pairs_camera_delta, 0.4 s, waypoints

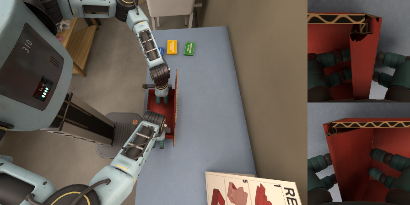R 27 151 668, 12 39 91, 9 -92 38, 34, tips 19 -25 111, 19 25 112, -19 25 112, -19 -25 111. L 51 -30 762, 13 39 91, 9 -92 38, 4, tips 19 11 107, 19 -9 106, -19 -9 106, -19 11 107. Base. Camera 682, -12 -39 -91

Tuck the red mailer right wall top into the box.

R: position x=+1 y=+3 z=+0 grip=-34 thumb thumb_x=+0 thumb_y=+20 thumb_z=-12 index index_x=+0 index_y=-23 index_z=-14 middle middle_x=+0 middle_y=-23 middle_z=-14 ring ring_x=+0 ring_y=+26 ring_z=-17 | L: position x=+1 y=+2 z=+3 rotation rx=+0.0 ry=-0.1 rz=+0.1 grip=-4 thumb thumb_x=+0 thumb_y=-4 thumb_z=-3 index index_x=+0 index_y=+6 index_z=-5 middle middle_x=+0 middle_y=+6 middle_z=-4 ring ring_x=+0 ring_y=-8 ring_z=-5 | base forward=+0 left=+0 turn_left=+0.0
